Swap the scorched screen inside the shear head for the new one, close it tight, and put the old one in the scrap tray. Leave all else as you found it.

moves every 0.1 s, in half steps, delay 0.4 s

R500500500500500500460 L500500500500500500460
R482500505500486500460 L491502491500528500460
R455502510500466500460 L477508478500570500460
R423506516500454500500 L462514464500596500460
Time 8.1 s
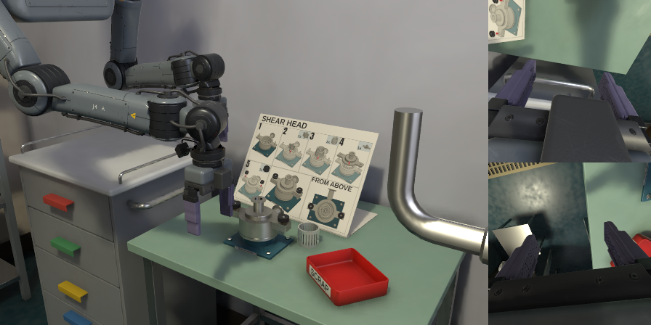C518 R482604461500600500559500581094e395536482 L476590556500600500442500419094e403546609

R403506522500450500460 L451518450500602500468
R392506526500450500471 L444520442500602500500
R389508527500450500500 L441522438500602500500
R405506523502450501500 L439522437500602500500
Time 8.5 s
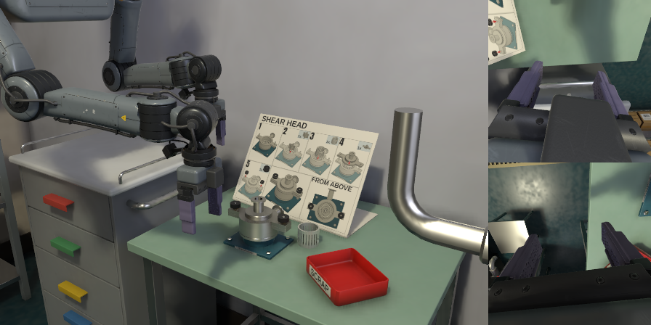C518 R472604463500600500539500592073e384542484 L471591551500600500412500453061e401546608

R428504516501450503500 L439520437499602502500
R458502509499464502500 L442520436499600502500
R483502503500484500500 L442522436499600502500
R497500501 L443522439500602500500
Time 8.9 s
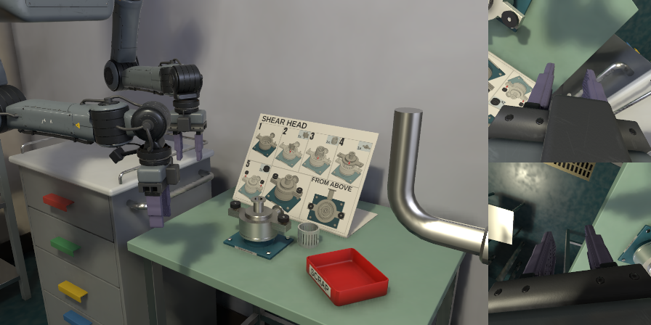C518 R449605468501600500501500600044e362549491 L458596537500600501405500531044e404546609

L446518443500602500500
L454516453499600502500
L465512463499600502500
L478506476499574502500
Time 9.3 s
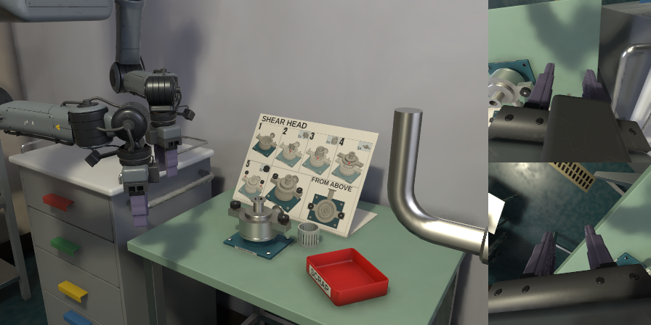C518 R443606469501600500484500599044e357549493 L445601523500600501456500590044e409548603

L493502492499532502500
hold
hold
hold
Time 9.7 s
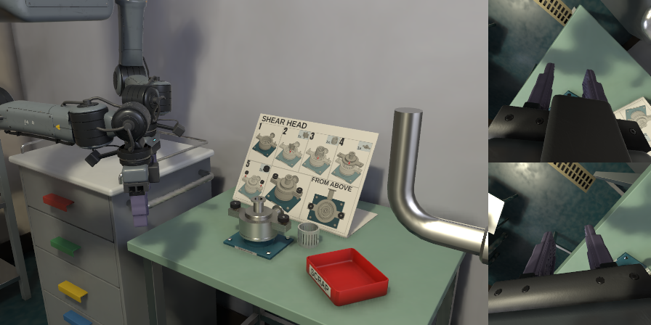C518 R443605469500600500484500599044e358549494 L437604515500600501525499597044e412549596

B502500503
B507498512
B513497525
B519496537
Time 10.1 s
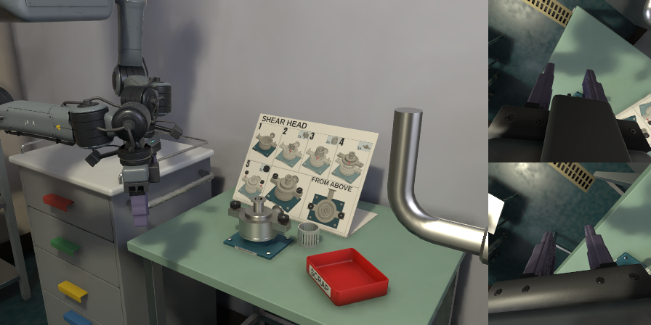C518 R443606469500600500484500599044e358549494 L437604515500600500528500596044e411549596

B525495547
B530493555
B534493563
B537493569
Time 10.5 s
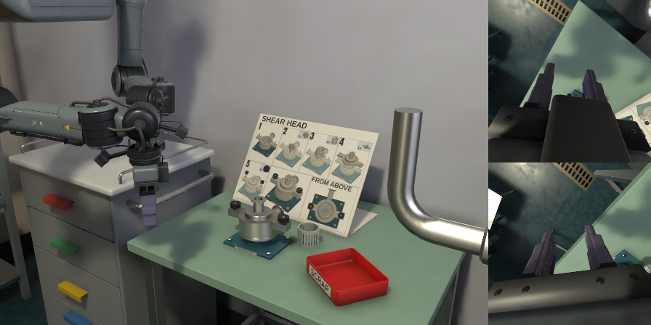C518 R452606470500600500477500597044e365549488 L443604515500600500521500598044e412549594

B539493572
B540493574
B540493574
B539493571
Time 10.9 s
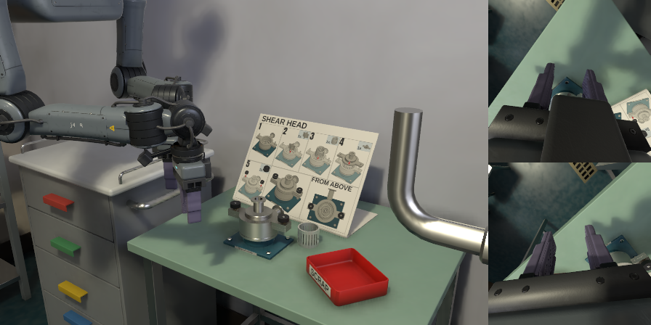C518 R477606475500600500459500591044e388549476 L459604517500600500501500600044e413549589

B536493567
B532493561
B528494553
B523495543
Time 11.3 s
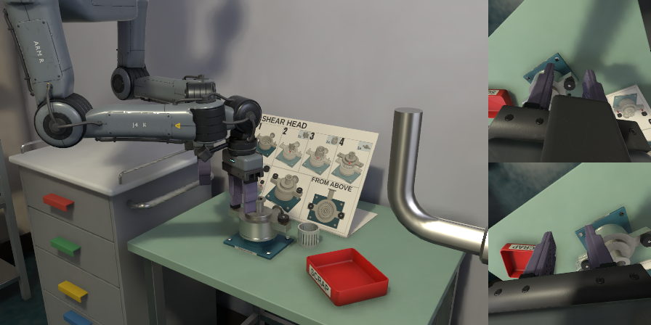C518 R505606487500600500439500579044e418549468 L477604524500600500479500598044e416549584

B518496533
B511497522
B505499510
hold
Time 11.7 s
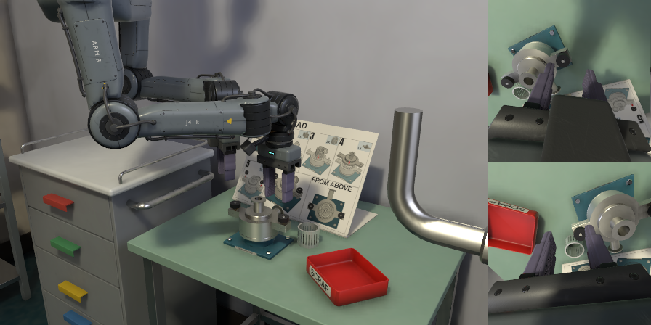C518 R523605500500600500427500568044e440549466 L489603532500600500462500593044e419549580

hold
hold
hold
hold
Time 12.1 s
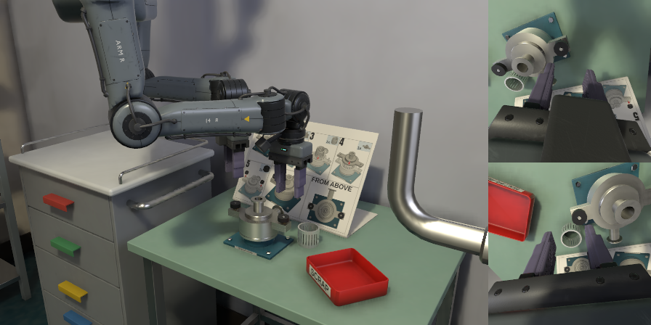C518 R526606504500600500424500565044e445549467 L492604534500600500459500591044e420549580

R499510502 L501510498500528500500
R496520503 L500520496500558500500
R496526505 L501530494500582500500
R495532506 L503536490500598500500
R494536508 L503538488500604500500
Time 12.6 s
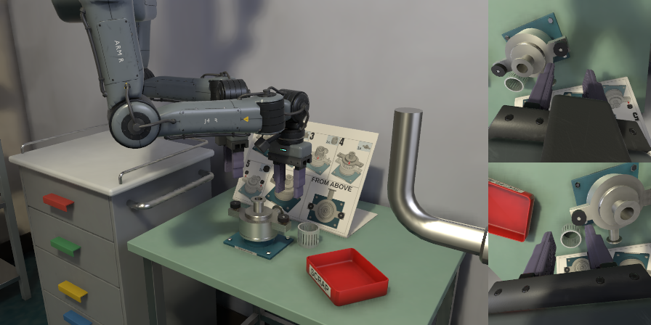C518 R526606503500600500424500565044e445549466 L492604534500600500462500592044e421549580

R494536508 L503538488500606500500e563500535
R494536508 L503538488500608500500e572494544
R494536508 L501536489499606502500
R495532506500502500500 L502532492499606502500
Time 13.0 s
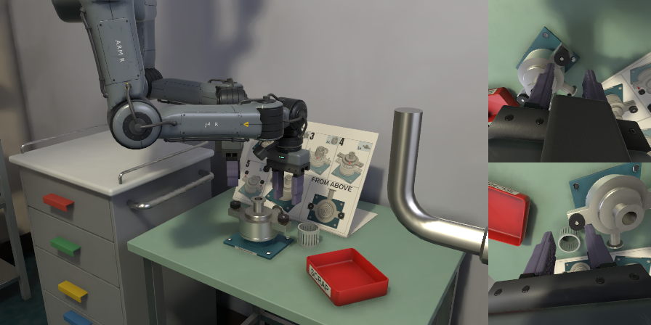C518 R525612505500600500424500565044e446549464 L492611532500600500527500596044e431549584

R496528503500512500500 L503530495497606501500
R499522502500548500500 L501526498499606502500
R499516502500580500472 L499518497500598500472e584464523
R497512501500558500500 L499510497497560501500e561470516
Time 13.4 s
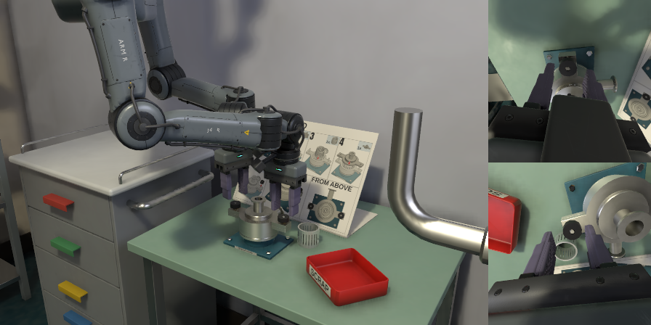C518 R524621507500600500424500565044e448549462 L493619530500600501590499544044e449547594

R499506502500520500500 L501506503499520502500e530484508
R500502500
L499500497
hold
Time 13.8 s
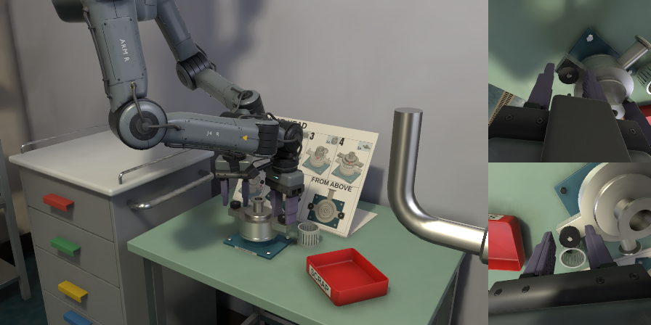C518 R523625507500600500455500590044e447549463 L493624529501600501595499470044e467540599

hold
hold
hold
R500500500500454500500 L502500496498452499500
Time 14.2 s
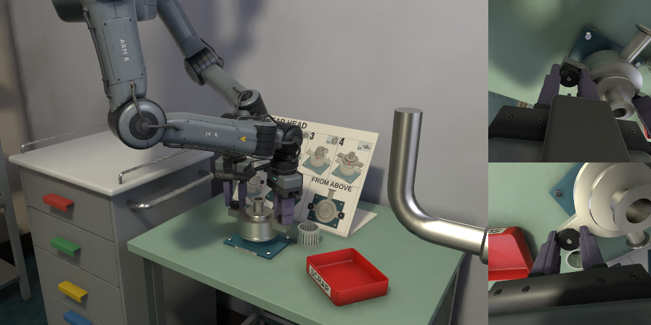C518 R523626507500600500459500591028e448549463 L493625530500600500594500467028e468539599

R500500500500406500500 L502500496498406499500
R502500501500392500500 L502500496500392500500e439528488
R502500501500392500500 L502500496500390500500
R500500500500394500500 L502500496498390499500e433524483
R500500500500394500500 L504500497498390499500
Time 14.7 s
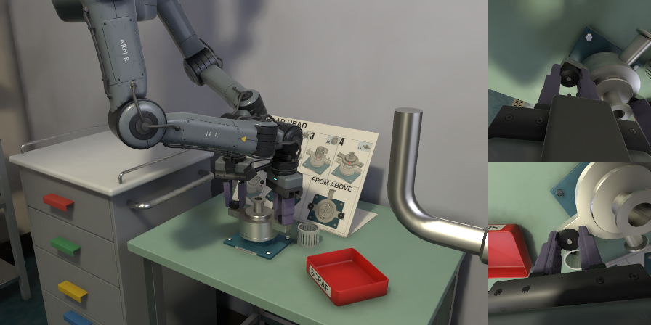C518 R523626507500600500437500578027e449549461 L493625530500600500600500491027e463541599

R500500500500392500500 L504500497501390498500
R502500501500392500500 L504500497501390498500
R500500500500394500500 L505500498500390500500
R500500500500392500500 L504500500498390499500
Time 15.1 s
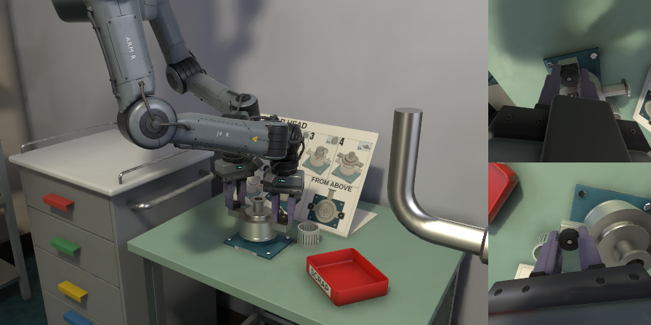C518 R523626507500600500400500506027e457548457 L492625530500600500574500568027e448547595

R500500500500392500500 L504500500501390498500
R500500500500394500500 L504500500501390498500
R500500500500394500500 L504500500501390498500
R500500500500392500500e544476483 L504500502500390500500
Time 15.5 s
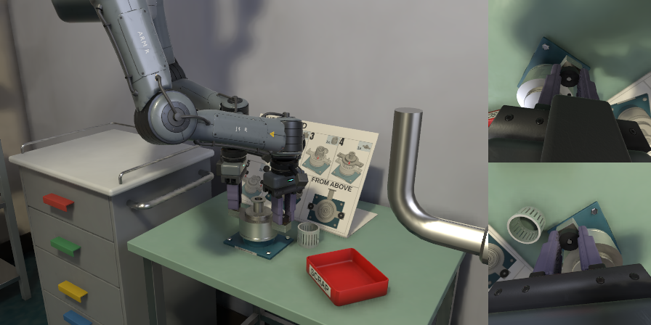C518 R523626507500600500429500430027e468544452 L492625529499600500499500600027e437549592

R500500500500392500500 L504500502500390500500
R500500500500394500500 L504500502500390500500
R500500500500394500500 L504500502500392500500
R500500500500392500500 L501500503500392500500
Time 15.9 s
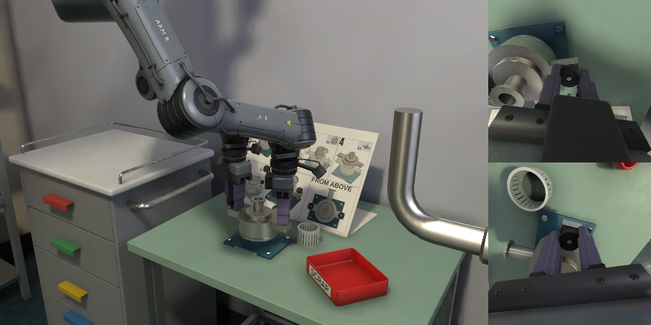C518 R523626507500600500505500400027e480538447 L492625529500600500425500566027e430549590

R500500500500392500500e532474493 L501500503500392500500
R500500500500400500510 L501500503500400500510e487498476
R500500500500434500509 L501500503500434500509
R500500500500470500500 L499500502500470500500
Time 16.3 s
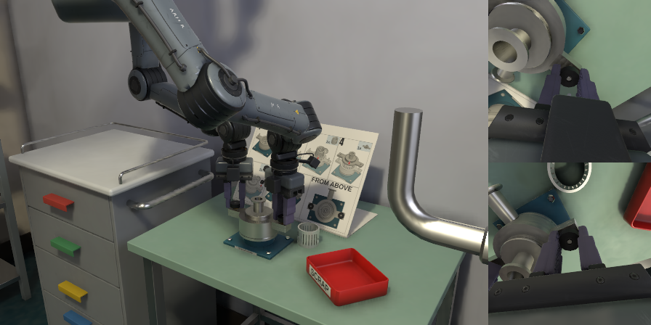C518 R523625507500600500577500437027e489531445 L493625529500600500401500488027e426549587

R500500500500490500500 L499500502500490500500
R500500500500506500500 L499500497500506500500
R502500501500548500500 L501500498500548500500
R501498503500588500500 L500500500500588500500
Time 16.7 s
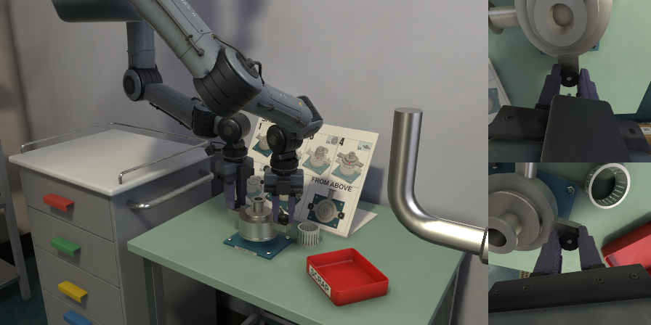C518 R523625507500600500600500493027e494528444 L493625529500600500426500432032e424549583

R501500503500606500500 L499500502500604500500
R502500501500608500500e459532507 L499500502500608500500
R500500500500608500500 L500500500500608500500
R498500499500608500500 L500500500500608500500
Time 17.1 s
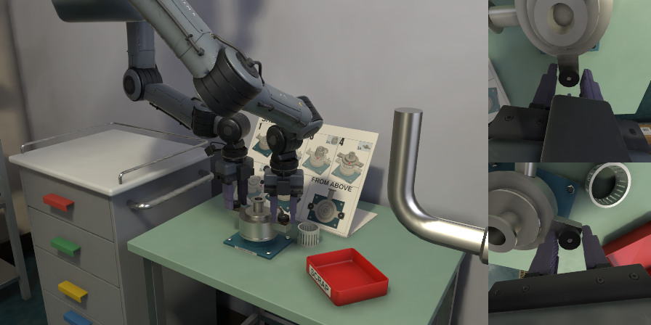C518 R523626507500600500596500471036e491530444 L493625529500600500413500451036e425549586

R502500501499606497500 L500500500499606502500
R502500501498608499500 L500500500499606502500
R500500500500608500500e448528521 L498500499500606500500
R500502500500608500500 L500500500500608500500e527498509
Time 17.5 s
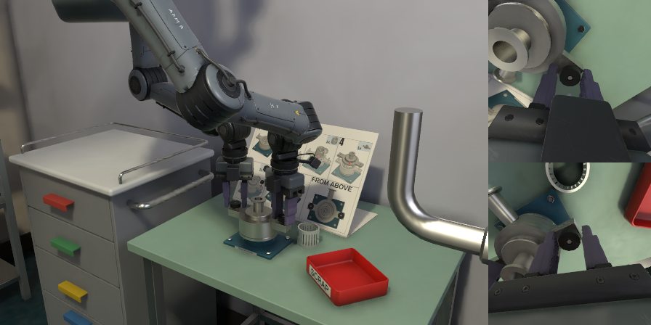C518 R523625507499600500542500409036e482537446 L493625529500600500405500532036e429549590

R497502501500608500500 L500500500499608502500
R500500500498606499500 L501500498499606502500
R502500501498606499500 L500500500500606500500
R502500501501606498500 L500500500500606500500
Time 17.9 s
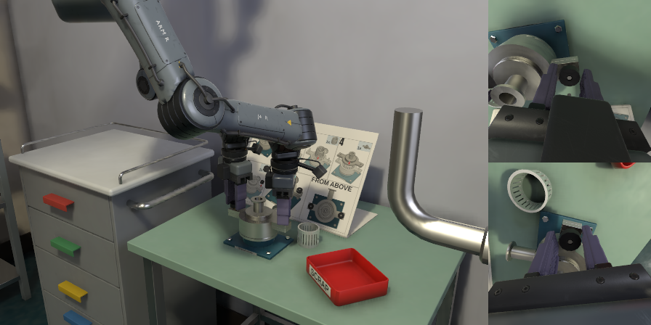C518 R524625507500600500461500408036e471543451 L493625529500600500460500592036e435549592

R500500500501606498500 L500500500500606500500e556488514
R501500498500606500500 L501500498499606502500
R499500502500608500500 L500500500499608502500
R500498500498608499500 L502500501500606500500e564476515
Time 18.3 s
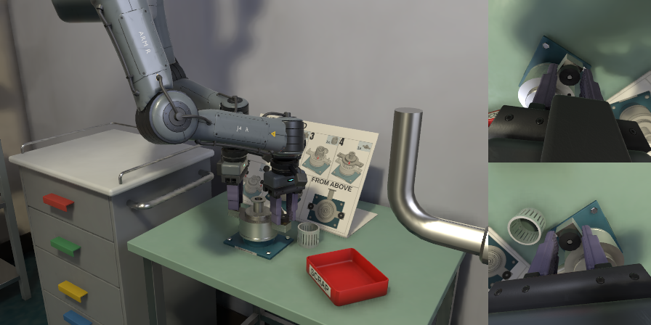C518 R524626507500600500405500468036e460547456 L493625529501600500542500591036e446547595

R500500500498606499500 L500500500502606501500
R500500500500598500486 L499500497499600502486
R500500500500566500500 L502500501499566502500
R502500501500530500500 L501500503500530500500
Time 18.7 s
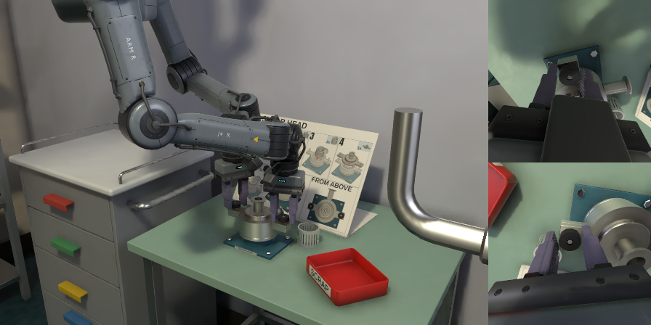C518 R524626507500600500413500549036e451549460 L493625529501600500596499529036e460543598

R500500500
R500500500500494500500 L501500498500494500500e505496498
R500500500500454500500 L501500498500452500500e490504497
R500500500501410498500 L501500498500410500500
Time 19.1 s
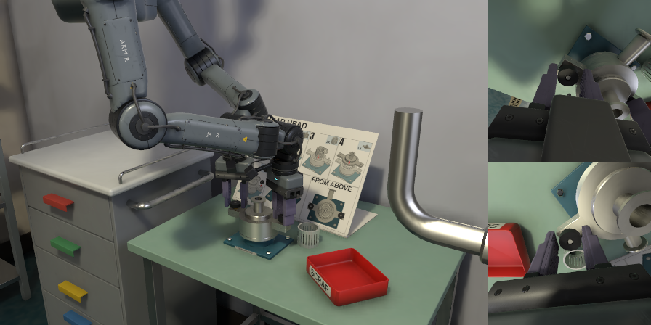C518 R524625507499600500457500590036e448549463 L493625529500600500595500469036e469538600

R500500500501394498500 L501500498500394500500
R500500500498392499504 L501500498500390500504e440528487
R500500500498392499500 L501500498498390499500
R500500500500390500500 L504500497498390499500e433524483
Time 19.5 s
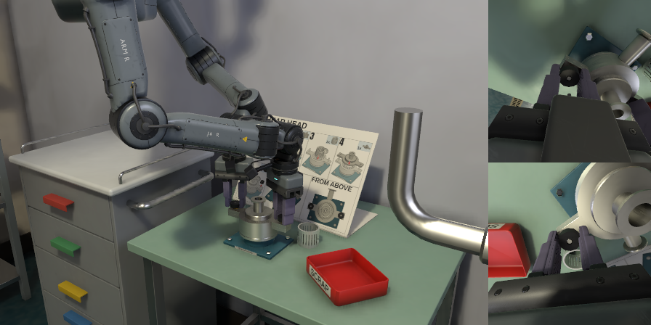C518 R523626507499600500438500578029e450549461 L493625529500600500600500491029e466540599

R500500500500392500500 L503500499500390500500
R500500500501392498500 L503500499500390500500
R500500500501392498500 L503500499500390500500
R500500500500394500500 L503500499500390500500
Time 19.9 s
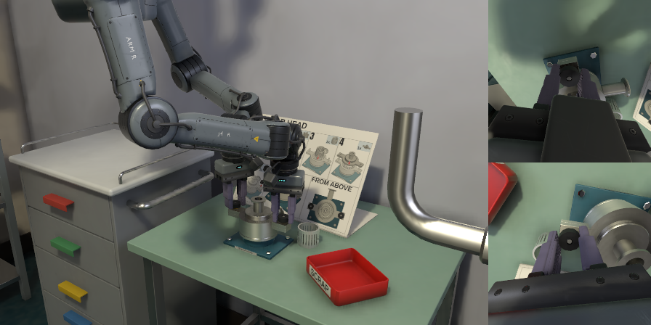C518 R523625507500600500400500506029e457547457 L492625529500600500574500567029e452546596

R500500500500394500500e550478475 L503500499500392500500
R500500500501392498500 L503500499500392500500
R500500500501392498500 L502500501501392498500
R500500500500394500500 L502500501501392498500
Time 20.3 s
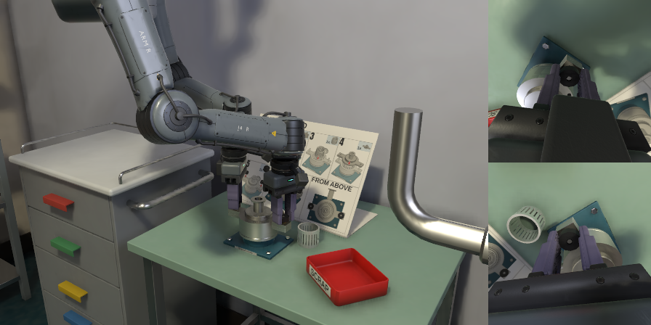C518 R523625507500600500429500429029e469544452 L492625529500600500498500600029e439549592

R500500500500394500500e540476486 L502500501498392499500
R500500500500392500500 L500500500498394499500
R500500500500392500500 L501500498500394500500
R500500500500394500500 L501500498500394500500
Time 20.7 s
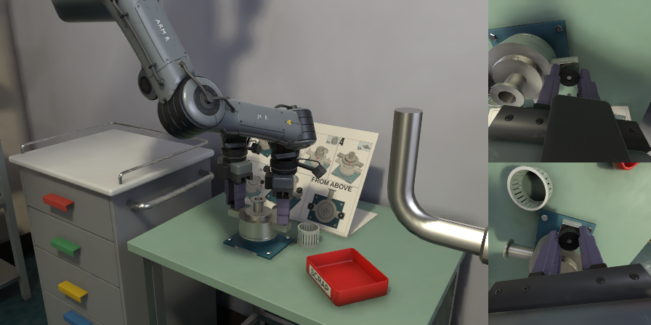C518 R523625507500600500505500400029e480537447 L493625529500600501424499565029e432549590

R500498500500392500500 L501500498500392500500
R500500500500398500510e529476496 L501500498500400500510
R500500500500434500507 L503500499498434499508
R500500500500470500500 L503500499498470499500
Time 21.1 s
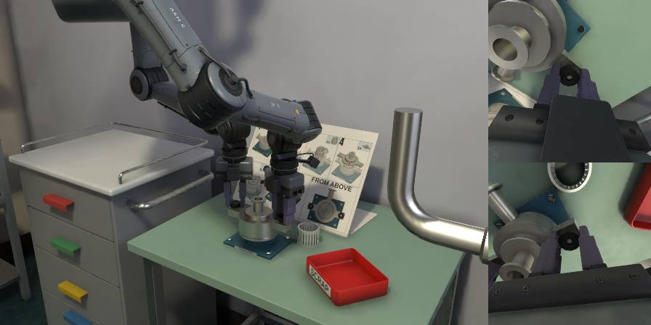C518 R523625507500600500577500437029e489531445 L493625529500600500401500488029e427549588

hold
L501500498500500500500
hold
hold
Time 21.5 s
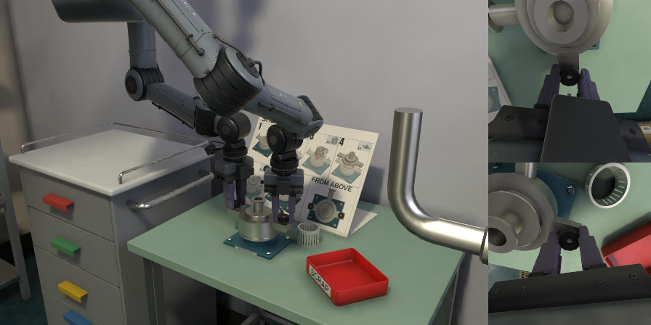C518 R523625507500600500600500493029e494528444 L492625529500600500426500432029e425549585

R500500500500500500500
hold
hold
R502498501500546500500 L499500502500546500500
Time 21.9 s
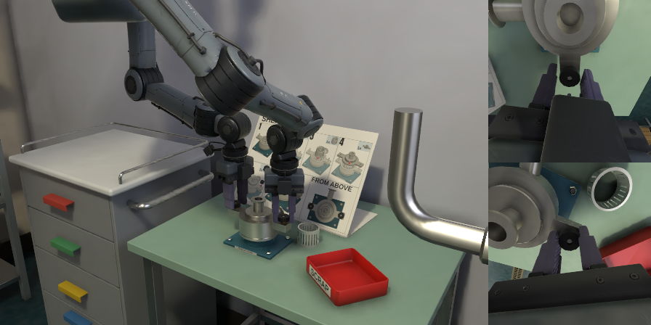C518 R523625507500600500600500495029e494528444 L493624529500600500428500431037e425549585

R502498501500594500500 L499500502500592500500
R499500502500608500500 L499500502500606500500
R500500500500608500500e459532507 L501500498500608500500
R500502500500608500500 L501500498500608500500
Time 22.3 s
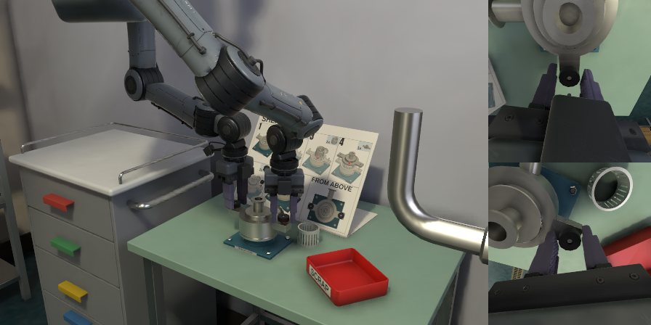C518 R524625507500600500598500481036e493529444 L493624529500600500418500442037e425549586

R500502500498608499500 L500500500500608500500e514500507
R500500500498606499500 L500500500500608500500
R498500499500606500500 L500500500499606502500
R500500500500608500500e449528518 L500500500499606502500
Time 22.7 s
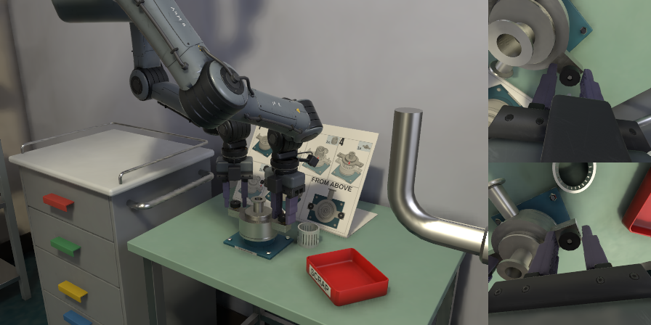C518 R524625507500600500551500414036e484535445 L493624529500600500402500522037e429549590

R502500501500608500500 L500500500500606500500
R499500502498608499500 L499500502500606500500
R500500500498606499500 L500500500500606500500
R500500500500606500500 L501500498499606502500
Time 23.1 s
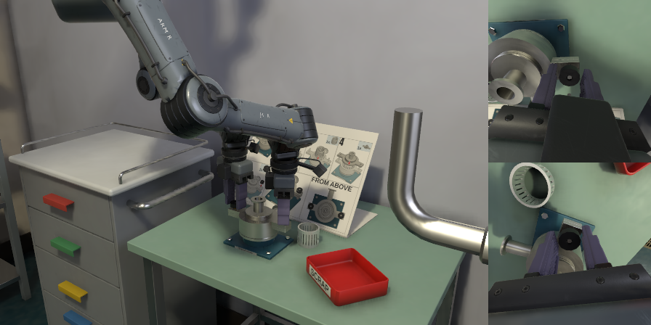C518 R524625507500600500471500404036e474541449 L493624529500600500451500587037e434549591

R500500500500606500500 L500500500499606502500
R500500500498606499500 L500500500500606500500e559484515
R502500501498608499500 L499502502502608501500
R500500500499606497500 L500500500501606503500
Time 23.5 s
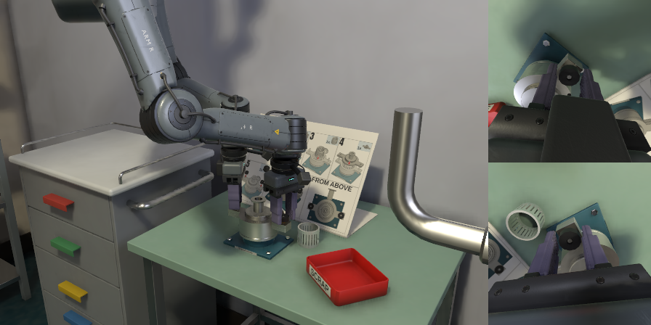C518 R523625507499600500409500458036e463546455 L493624529500600500532500595037e446547594

R502498501499606497500 L503500499499606502500e560474513
R500500500500606500500 L500500500499606502500
R499500502500600500486 L498500499500600500486
R500500500500566500500 L502500501500566500500
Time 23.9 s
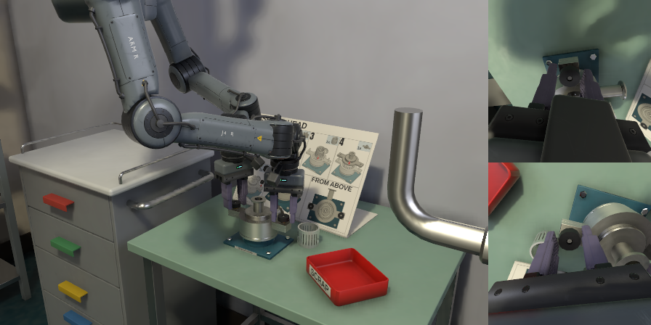C518 R523625507500600500408500539036e453548459 L493624529500600501592499539037e460543598

R500500500500530500500 L500500500499530502500
L498500499499510502500
R500500500499492497500 L500500500500494500500e491506500
R502500501499452497500 L500500500500452500500e470516497
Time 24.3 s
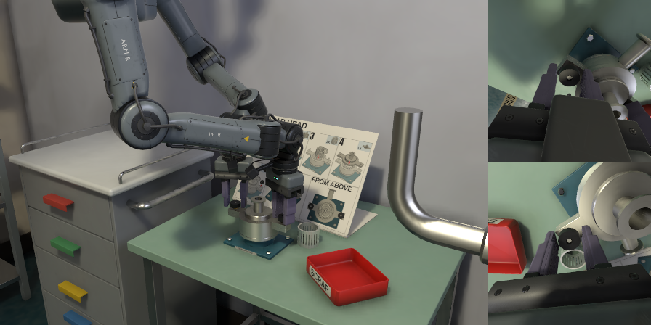C518 R523625507499600500455499589033e448549463 L493624529501600500596499471037e471537600

R502500501500412500500 L500500500500412500500
R502500501500394500500 L500500500500396500493e444528491
R500500500500390500500 L500500500500392500504
R502500501500392500500 L500500500500392500500
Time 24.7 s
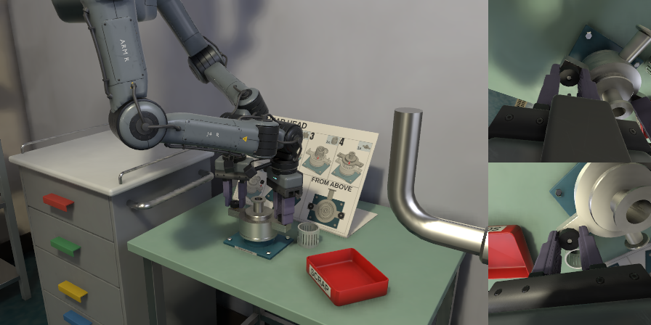C518 R523625507500600500445500584028e449549462 L493625529500600500598500482029e469539600

R502500501500392500500 L500500500500392500500e433524483
R502500501500390500500 L500500500500392500500
R502500501501390498500 L500500500500392500500
R502500501501390498500e546484473 L500500500500392500500
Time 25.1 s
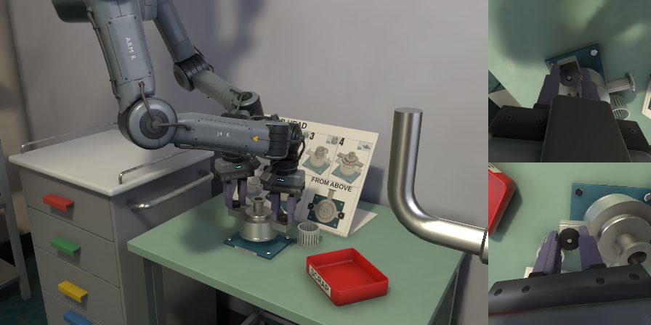C518 R523625507500600500401500517028e456548458 L492624529500600500580500560029e456544597

R502500501501390498500 L502500501500392500500
R502500501501390498500 L502500501500392500500
R502500501500392500500 L502500501500392500500
R502500501500392500500 L502500501500392500500
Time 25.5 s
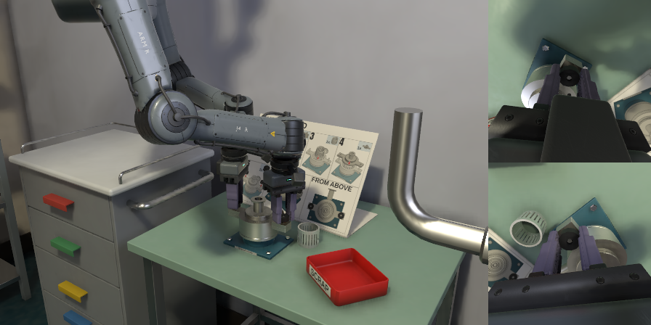C518 R523625507500600500421500438028e466545453 L492624529500600500509500600029e442548594

R502500501501390498500 L502500501500394500500
R502500501501390498500e539474483 L502500501500394500500
R502500501500392500500 L502500501500392500500
R502500501500392500500 L500500500500392500500
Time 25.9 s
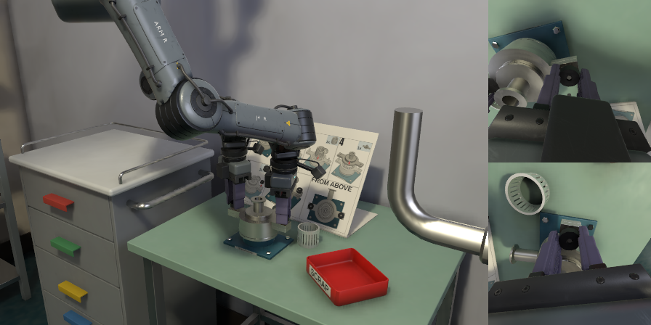C518 R523625507500600500493500400028e478539448 L492624529500600500431500573029e433549591

R502500501501392498500 L500500500500394500500
R502500501501392498500 L500500500500394500500
R502500501500398500510 L499500502500400500510
R500500500500432500508e518486500 L499500502500434500507
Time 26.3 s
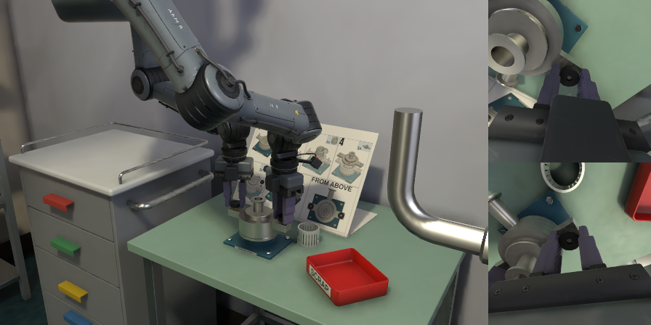C518 R523625507500600500570500429028e487533445 L493624529500600500400500498029e428549589

R500500500500470500500 L499500502500470500500
L500500500500490500500
R502500501500506500500 L501498498498506499500
R502500501500546500500 L501500498500548500500
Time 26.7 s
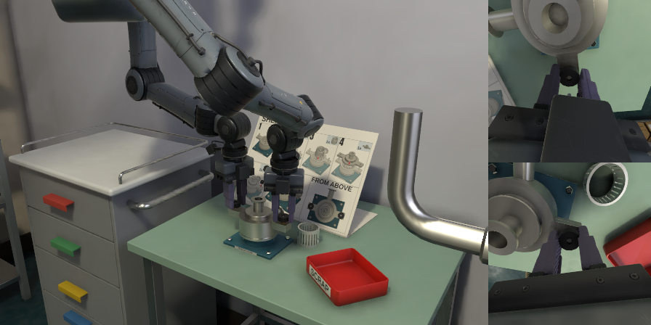C518 R523625507500600500600500491030e494528444 L493624529500600500425500434033e425549586

R499500502500588500500 L500500500500588500500
R499500502500606500500 L502500501500604500500
R500500500498608499500e460530505 L500500500500608500500
R500500500498608499500 L500500500500608500500
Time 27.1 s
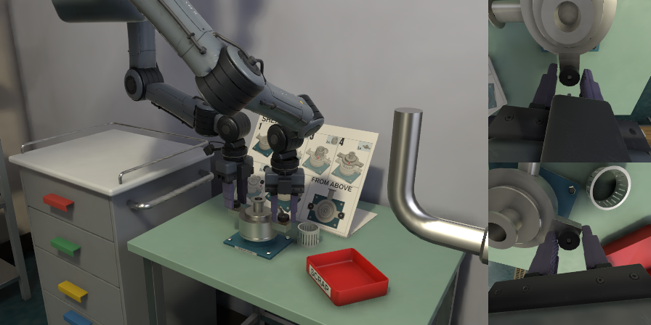C518 R524625507500600500598500480036e493528444 L492624529500600500418500443036e425549587

R498500499500608500500 L499500502500608500500e513500506
R500500500500608500500 L500500500499608502500
R500502500500606500500 L498500499499606502500
R502500501498606499500e450528520 L502500501500606500500
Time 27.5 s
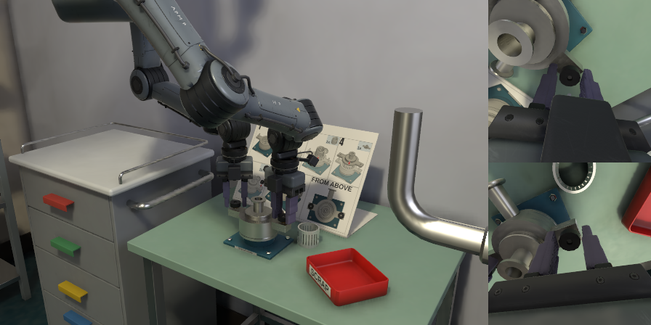C518 R523625507500600500551500414036e485535446 L493624529500600500402500522036e429549590

R500500500498608499500 L502500501500606500500
R497500501500608500500 L500500500500606500500
R500500500500606500500 L498500499500606500500
R502500501500606500500 L500500500499606502500
